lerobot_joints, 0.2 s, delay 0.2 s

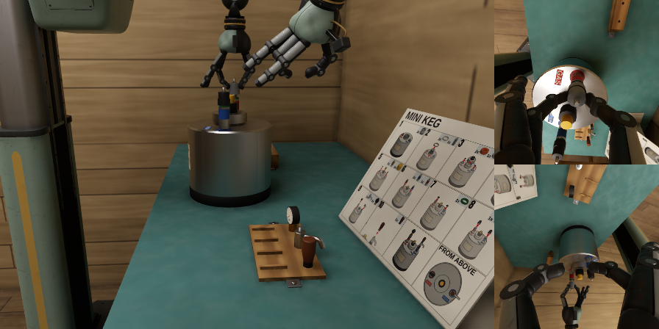R joints 113 52 -125 94 -62 41 -69, 510 -254 342, -21 46 -87, -91 -41 0, 33, tips 0 -26 129, 23 99 133, 0 24 130, -23 103 129. L joints 109 28 -114 126 -69 6 5, 401 114 302, -2 1 -100, 100 0 -2, 20, tips 0 20 144, 23 -81 144, 0 -18 146, -23 -88 141. Torso joints 827. Base. Camera 355 -1030 388, 7 96 -28, 100 -7 0
{"right_j1.pos": 112.6, "right_j2.pos": 51.5, "right_j3.pos": -124.7, "right_j4.pos": 94.0, "right_j5.pos": -61.8, "right_j6.pos": 41.1, "right_j7.pos": -68.8, "right_grip.pos": 26, "right_thumb_x.pos": 0.0, "right_thumb_y.pos": -26.2, "right_thumb_z.pos": 128.6, "right_index_x.pos": 23.0, "right_index_y.pos": 98.7, "right_index_z.pos": 132.6, "right_middle_x.pos": 0.0, "right_middle_y.pos": 24.0, "right_middle_z.pos": 130.2, "right_ring_x.pos": -23.0, "right_ring_y.pos": 102.7, "right_ring_z.pos": 129.0, "left_j1.pos": 109.1, "left_j2.pos": 28.3, "left_j3.pos": -114.1, "left_j4.pos": 126.1, "left_j5.pos": -68.9, "left_j6.pos": 5.8, "left_j7.pos": 4.9, "left_grip.pos": 16, "left_thumb_x.pos": 0.0, "left_thumb_y.pos": 19.9, "left_thumb_z.pos": 144.3, "left_index_x.pos": 23.0, "left_index_y.pos": -80.8, "left_index_z.pos": 144.3, "left_middle_x.pos": 0.0, "left_middle_y.pos": -18.1, "left_middle_z.pos": 146.0, "left_ring_x.pos": -23.0, "left_ring_y.pos": -87.6, "left_ring_z.pos": 140.9, "t1.pos": 826.6, "forward.pos": 0.0, "left.pos": 0.0, "turn_left.pos": 0.0}

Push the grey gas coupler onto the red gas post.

{"right_j1.pos": 112.6, "right_j2.pos": 51.5, "right_j3.pos": -124.6, "right_j4.pos": 94.0, "right_j5.pos": -61.8, "right_j6.pos": 41.1, "right_j7.pos": -68.8, "right_grip.pos": 26, "right_thumb_x.pos": 0.0, "right_thumb_y.pos": -26.1, "right_thumb_z.pos": 128.7, "right_index_x.pos": 23.0, "right_index_y.pos": 102.2, "right_index_z.pos": 129.1, "right_middle_x.pos": 0.0, "right_middle_y.pos": 23.6, "right_middle_z.pos": 130.1, "right_ring_x.pos": -23.0, "right_ring_y.pos": 102.7, "right_ring_z.pos": 129.0, "left_j1.pos": 107.9, "left_j2.pos": 28.1, "left_j3.pos": -114.8, "left_j4.pos": 125.8, "left_j5.pos": -68.4, "left_j6.pos": 4.3, "left_j7.pos": 4.6, "left_grip.pos": 4, "left_thumb_x.pos": 0.0, "left_thumb_y.pos": -3.4, "left_thumb_z.pos": 133.3, "left_index_x.pos": 23.0, "left_index_y.pos": -80.8, "left_index_z.pos": 144.4, "left_middle_x.pos": 0.0, "left_middle_y.pos": 17.3, "left_middle_z.pos": 126.7, "left_ring_x.pos": -23.0, "left_ring_y.pos": -87.5, "left_ring_z.pos": 141.0, "t1.pos": 826.6, "forward.pos": -0.1, "left.pos": -0.1, "turn_left.pos": 0.0}
